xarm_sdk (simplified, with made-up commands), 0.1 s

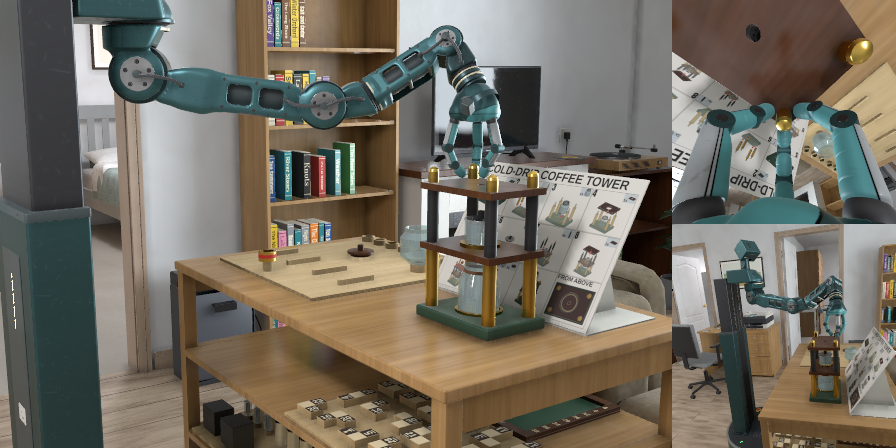R 595 -351 1095, -1 -1 -100, -13 99 -1, 27, tips 0 -22 152, 19 11 152, -19 11 152. Base. Camera -512 -1496 1273, 56 81 -18, 82 -57 -1
arm.set_servo_cartesian([594.7, -351.3, 1095.0, -179.4, -0.8, -172.3])
arm.set_gripper_position(156)
arm.move_thumb(0.0, -22.0, 151.8)
arm.move_index(19.1, 11.0, 151.9)
arm.move_middle(-18.6, 10.7, 151.6)
base.move(0.0, 0.0, 0.0)

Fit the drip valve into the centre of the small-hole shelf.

arm.set_servo_cartesian([594.8, -351.3, 1095.2, -179.3, -0.7, -172.3])
arm.set_gripper_position(179)
arm.move_thumb(0.0, -24.4, 152.6)
arm.move_index(20.2, 11.8, 152.0)
arm.move_middle(-19.6, 11.2, 151.7)
